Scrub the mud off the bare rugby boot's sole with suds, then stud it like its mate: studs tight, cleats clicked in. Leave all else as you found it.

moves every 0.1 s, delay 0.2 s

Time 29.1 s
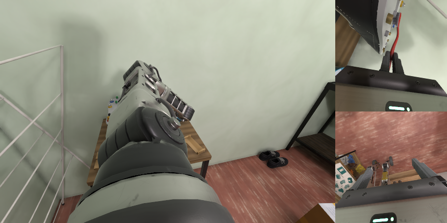C532 R596574176500600500519500402110e551489129 L480590418422508562485401494009e479537355 E580532

L538501513
L509501502
L479501490
L463501485
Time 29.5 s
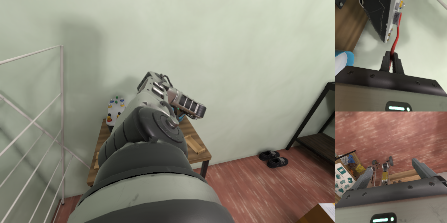C532 R596574176500600500519500402110e551489128 L490591421423508563485401494009e486543356 E580532

L466501486
L494502497
L524502508
L540502514
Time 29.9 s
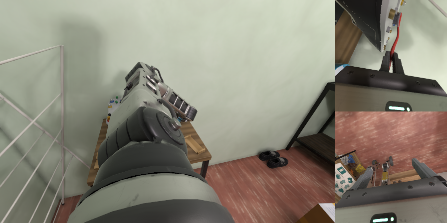C532 R596574176500600500519500402110e551489129 L483591418422508562485401494009e479537355 E580532

L538501513
L510501503
L481501492
L465501487
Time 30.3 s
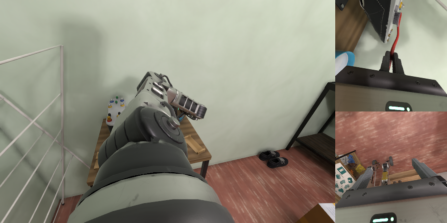C532 R596574176500600500519500402110e551489128 L492591421422508562485401494009e486543356 E580532

L467501488
L494502498
L523502509
L538502515
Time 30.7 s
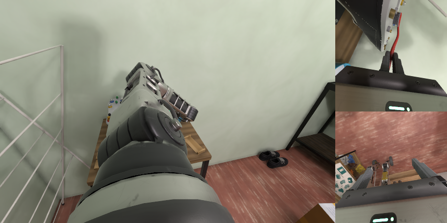C532 R596574176500600500519500402110e551489129 L482591417422508563485401494009e480537355 E580532

L539500515e528517502
L531490511498502499500
L526480508495505500500
L529486509490508505500
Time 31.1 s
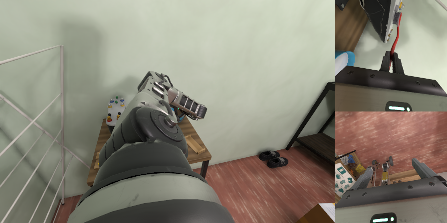C532 R596574177500600500519500402110e551489129 L497589422423509563485401496009e489543356 E580532

L540499511486512507500
L547507513484514508500
L546507512484514508500
L540506510485512507500
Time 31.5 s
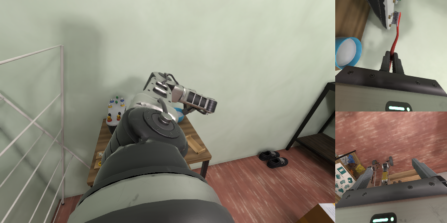C532 R596574177500600500519500402110e551489129 L515588428434518573496402520009e494545356 E580532

L532504508488509505500
L519503505493506503500
hold
L500500500
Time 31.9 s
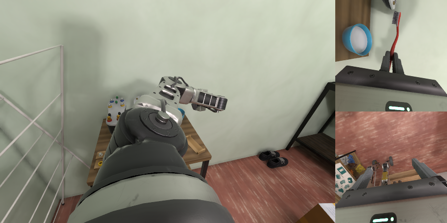C532 R596574177500600500519500402110e551489129 L526589431441525577505406534009e501547355 E580532

hold
hold
L502507490494505503500
L504514480487510506500
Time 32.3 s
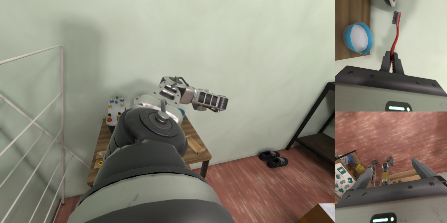C532 R596574177500600500519500402110e551489128 L527590430442525578507407535009e501547355 E580532

L505517473482513508500
L507520470480515509500
L508522468479516510500
L507522467479516510500
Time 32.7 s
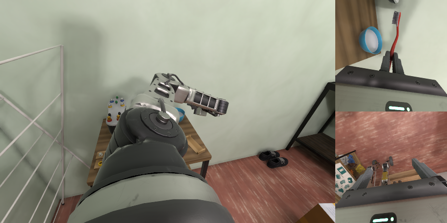C532 R596574176500600500519500402110e551489128 L530598418455541580528422556009e493543356 E580532

L506521467479516509500
L506521467479516509500
L507521466479516510500
L507522466479517510500
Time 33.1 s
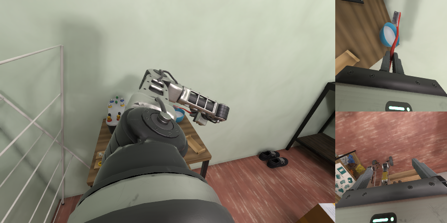C532 R596574176500600500519500402110e551489128 L532606405466558574550444566009e487541356 E580532

L506521466479516509500
L505521465479516509500
L506521465478516510500
L506522466479516509500
